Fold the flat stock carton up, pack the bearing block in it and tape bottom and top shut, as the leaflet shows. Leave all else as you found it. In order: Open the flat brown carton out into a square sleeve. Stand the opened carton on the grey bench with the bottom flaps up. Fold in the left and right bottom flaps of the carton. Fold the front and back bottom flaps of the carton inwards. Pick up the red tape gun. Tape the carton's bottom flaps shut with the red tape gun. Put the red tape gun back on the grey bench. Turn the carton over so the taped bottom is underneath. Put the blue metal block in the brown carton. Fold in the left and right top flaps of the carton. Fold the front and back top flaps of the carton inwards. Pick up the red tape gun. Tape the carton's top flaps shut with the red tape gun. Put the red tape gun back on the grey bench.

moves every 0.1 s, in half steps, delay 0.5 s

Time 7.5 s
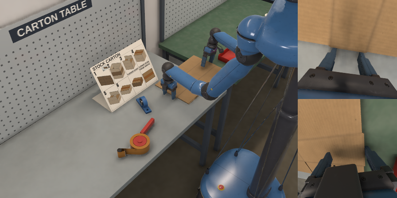C543 R593832693482597481565526572094e649771640 L525837618505600506574500433060e574772555

R478464473 L512504513
R474458470 L511504512
R471454467 L509504511
R466450463 L509504510
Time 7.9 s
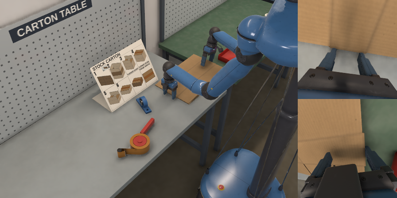C543 R592829693484597483565523572094e648771639 L525837618504600504574500433060e575772555

R467454461
R473476469 L509502511
R486496485 L506502508
hold
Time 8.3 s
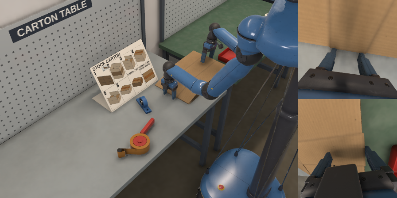C543 R591819692485597483565523572094e648771638 L524837618504600504574500433060e574772555

hold
R478480478497500509500 L504502506511500491500
R461454461497502514500 L502500505521500482500
R453452452497504516500 L504498506530500474500
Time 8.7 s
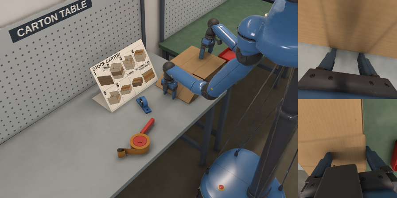C543 R586811687483597482565525572094e646771638 L525837618505600505574500433060e574772555

R454460450497504516500 L504498506534500469500
R454470450492502516500 L506498506538500464500
R454478450487500512500 L506496506542500464500
R454488450482498509500 L506496506543500462500
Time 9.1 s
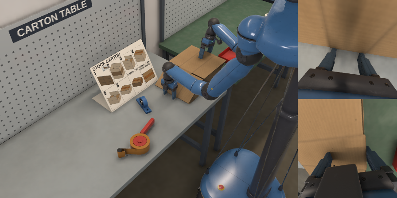C543 R584807684479596481564528572094e646771636 L525837618508599509575500433060e573772554

R453498446477496507500 L502496505541500461500
R454504448477494507500 L499494502540500463500
R456510449479494505500 L500494500536500468500
R456516449485496506500 L499494491524500479500
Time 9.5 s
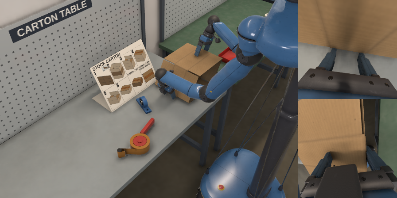C543 R574797673468592478562538569094e645772634 L525835618533587537575500433060e569772549

R454522448 L499494478514500490500
R463528455 L497486461512500502500
R471532462503502497500 L489474447515502512503
R476528471506502496500 L474458447523504521500
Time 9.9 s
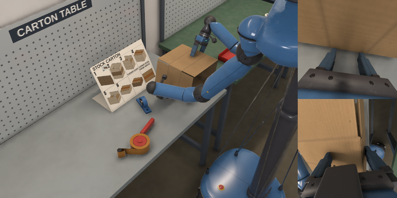C543 R566795664466587465558549565094e641770634 L526834619551564557574500433060e559767548

R483524477506502494500 L463446449530504529497
R483526481507500492500 L458442451537504534500
R485526482510500491500 L459442454542504538492
R484526484510500491500 L460444456545504541500
